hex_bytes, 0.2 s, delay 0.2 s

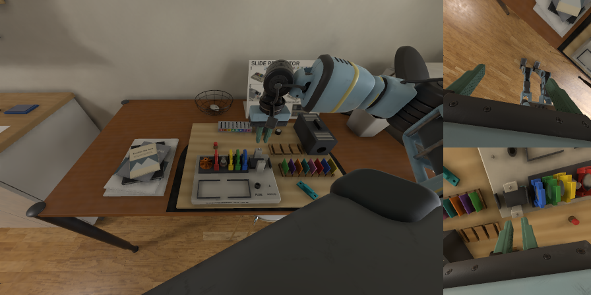R 142 362 376, 0 100 -1, -100 0 -2, 16. L -396 120 60, 0 100 0, 91 0 41, 110. Base. Head -24 47. Camera 521, 0 73 68, 100 0 0

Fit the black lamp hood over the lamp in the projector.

6CA58E806800800800DAC800800800800800800000800800800800800
